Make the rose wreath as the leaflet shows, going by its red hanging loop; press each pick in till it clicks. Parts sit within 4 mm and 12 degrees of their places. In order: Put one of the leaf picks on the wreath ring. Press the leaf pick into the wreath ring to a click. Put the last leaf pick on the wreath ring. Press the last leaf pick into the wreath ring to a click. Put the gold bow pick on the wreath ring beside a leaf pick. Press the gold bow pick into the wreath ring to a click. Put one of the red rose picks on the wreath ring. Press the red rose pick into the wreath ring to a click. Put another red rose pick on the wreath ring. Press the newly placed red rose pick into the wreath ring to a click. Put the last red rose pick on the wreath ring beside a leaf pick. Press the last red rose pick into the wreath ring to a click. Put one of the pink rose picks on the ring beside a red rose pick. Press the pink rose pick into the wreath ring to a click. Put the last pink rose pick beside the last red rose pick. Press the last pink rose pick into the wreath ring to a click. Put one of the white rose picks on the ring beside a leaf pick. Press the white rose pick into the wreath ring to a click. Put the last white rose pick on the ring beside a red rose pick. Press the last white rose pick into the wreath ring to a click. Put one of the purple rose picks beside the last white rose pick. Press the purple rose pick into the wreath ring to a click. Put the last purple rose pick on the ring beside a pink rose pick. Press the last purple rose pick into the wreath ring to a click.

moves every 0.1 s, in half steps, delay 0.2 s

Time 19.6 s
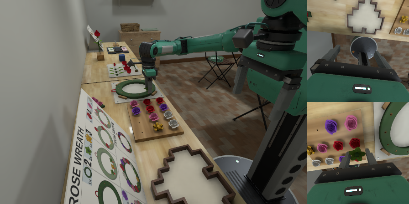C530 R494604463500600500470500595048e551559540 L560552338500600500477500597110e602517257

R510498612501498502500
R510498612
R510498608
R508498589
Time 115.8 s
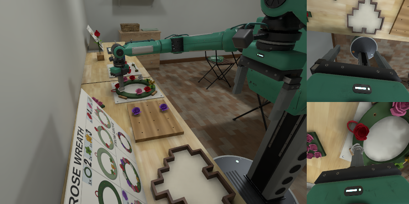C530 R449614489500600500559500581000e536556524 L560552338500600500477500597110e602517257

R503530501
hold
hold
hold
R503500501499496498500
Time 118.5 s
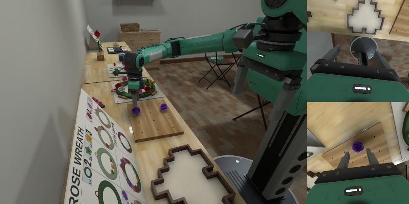C530 R479610431500600500503500600054e528559510 L560552338500600500477500597110e602517257

hold
hold
R501524502
R503550501
R503558501
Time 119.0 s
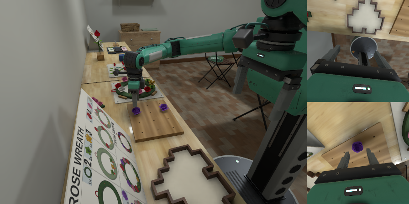C530 R479610431500600500503500600054e529559510 L560552338500600500477500597110e602517257

R502550499
R503534501
R503520501
R501508502
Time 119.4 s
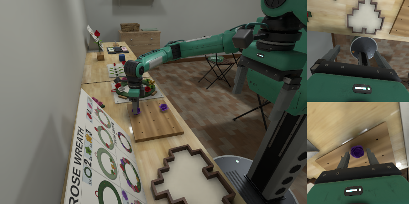C530 R479621431500600500503499600054e529563510 L560552338500600500477500597110e602517257

hold
hold
R502498499500498500480
hold
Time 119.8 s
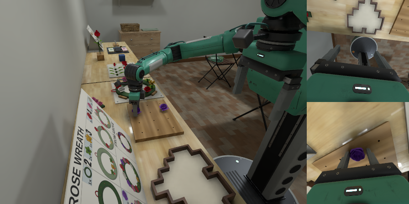C530 R479624431500600500503500600054e530565510 L560552338500600500477500597110e602517257

hold
hold
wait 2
R501472502
R502444504
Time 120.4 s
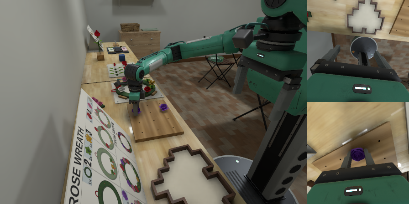C530 R479624431500600500502500600039e530565509 L560552338500600500477500597110e602517257

R498420514
R494414529e498458519
R483430559
R476454582500498500500
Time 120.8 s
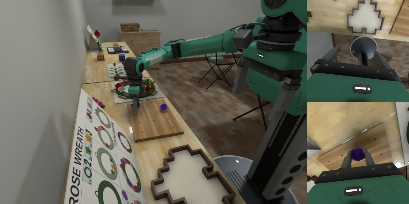C530 R478611433500600500502500600039e529558512 L560552338500600500477500597110e602517257

R472476597
R470490602
R470498602
R469498600500498500500e527486540
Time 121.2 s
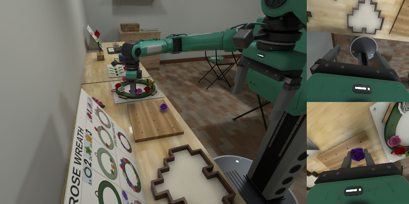C530 R473603451500600500501500600039e535554523 L560552338500600500477500597110e602517257

R471496599
R472496597501498502500
R479498578
R484498556
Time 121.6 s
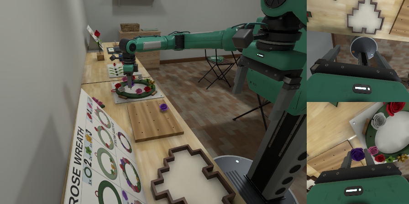C530 R467603470500600500501500600039e539552529 L560552338500600500477500597110e602517257

R491498528
hold
R502498499
hold
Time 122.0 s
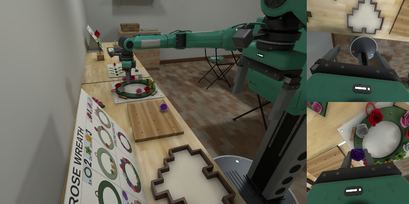C530 R462603483500600500500500600039e542551533 L560552338500600500477500597110e602517257

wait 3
R504496498
hold
hold
R502498499
hold
R502518499
R500552500
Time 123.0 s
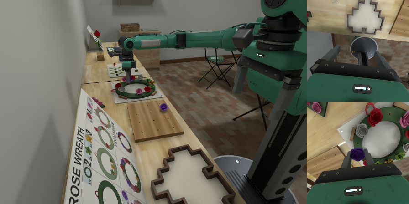C530 R463603483500600500500500600039e542551533 L560552338500600500477500597110e602517257

R500568500
R502562499
R502542499
R502528499e497506495
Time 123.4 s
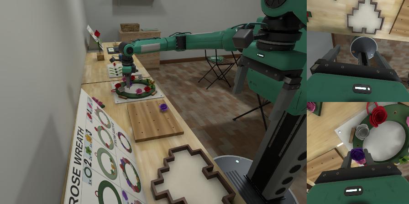C530 R462614483500600500500500600039e542556532 L560552338500600500477500597110e602517257

R503522501
R502518499
R502514499
R502506499
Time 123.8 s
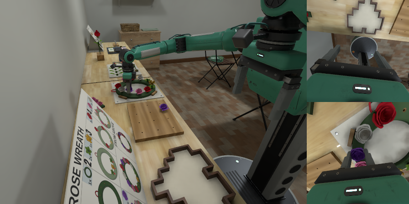C530 R462620483500600500500500600039e542557532 L560552338500600500477500597110e602517257

hold
hold
R502498499500500500510
R502498499500500500509
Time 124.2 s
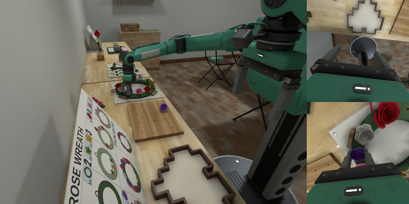C530 R462622483500600500500500600039e542558531 L560552338500600500477500597110e602517257

hold
hold
R502480499
R502452499
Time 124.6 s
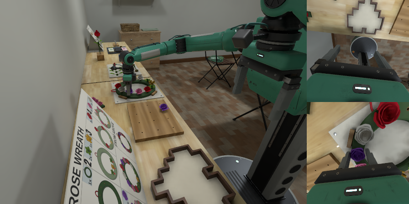C530 R462622483500600500500500600048e542558531 L560552338500600500477500597110e602517257

R503444501
R503464501
R503484501
hold
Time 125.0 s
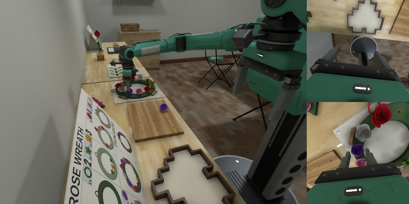C530 R463614483500600500500500600048e542555532 L560552338500600500477500597110e602517257

R502498499
R502498499500500500460
R502498499500500500460
R502498499500500500460
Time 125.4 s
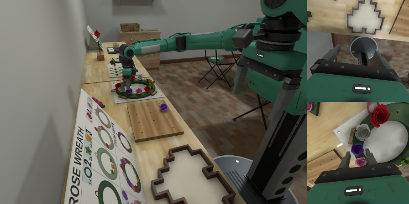C530 R462613483500600500500500600046e542555532 L560552338500600500477500597110e602517257

R502498499500500500476
hold
hold
hold
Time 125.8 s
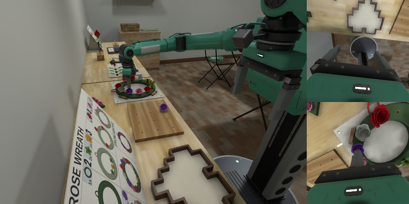C530 R462613483500600500500500600000e542555532 L560552338500600500477500597110e602517257

R502506499
R502516499
R503524501
R503530501
R503532501
hold
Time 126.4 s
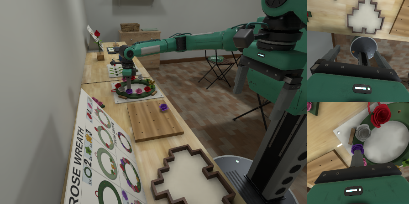C530 R462615483499600500500500600000e542556532 L561552338500600500477500597110e602517257

hold
hold
R503520501
R503504501500498500540
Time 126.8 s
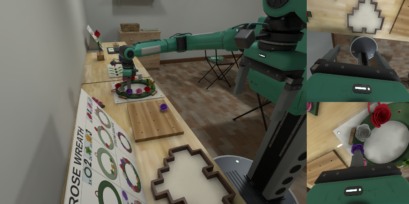C530 R462615483499600500500500600000e542556532 L561552338500600500477500597110e602517257

R504482500500488500540
R509460496500478500540
R525452482500472500536e502476508
R543464469500470500500e505480511
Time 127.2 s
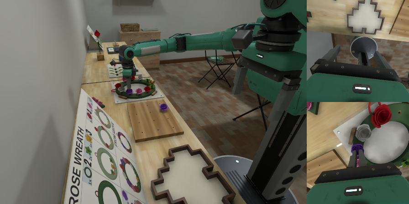C530 R462613483500600500494500600029e542555532 L560552338501600500477500597110e602517257

R552482460500468500500e506494508
R553494458500468500500
R553500458500468500500
R554502460500470500500
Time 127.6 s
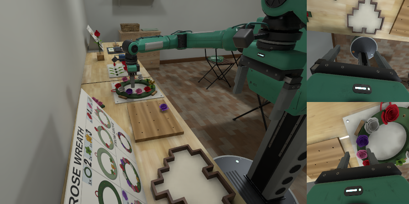C530 R471607476500600500471500596054e544552535 L560552338500600500477500597110e602517257

R556502459500468500500
R553502458500468500500
R553502458499468498500
R553502458499468498500
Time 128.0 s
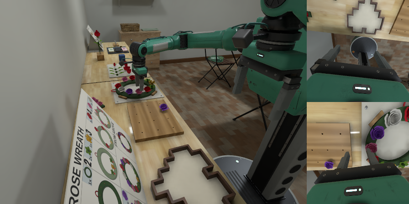C530 R483607467499600500449499586054e546553536 L560552338500600500477500597110e602517257

R556502459500468500500
R556502459500468500500
R553502458500470500500
R553502458500470500500
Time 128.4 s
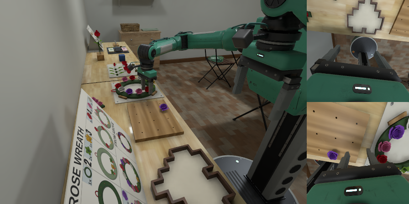C530 R494608458499600500430499572054e546554536 L560552338500600500477500597110e602517257

R553502458499468498500e486500484
R554502460501468497500
R550500461500468500500
R546502466500470500500
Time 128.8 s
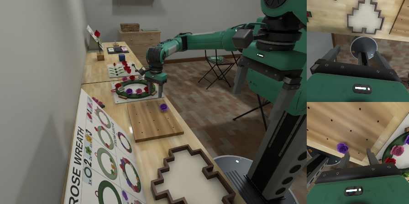C530 R504609450500600500417500556054e544555534 L560552338500600500477500597110e602517257

R535500475500476500500
R523500483500484500500
R514500491
R505498497
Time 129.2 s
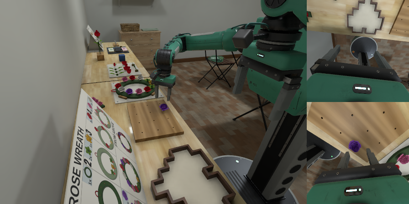C530 R513609443500600500407500537054e542556532 L560552338500600500477500597110e602517257

hold
hold
R501526497
R501554497
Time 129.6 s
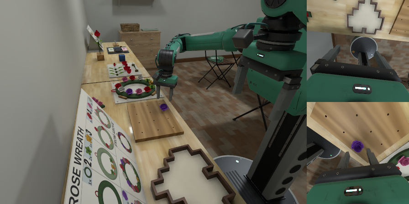C530 R515609442500600500406500534054e541556531 L560552338500600500477500597110e602517257

R502560499
R502552499
R502536499
R503520501
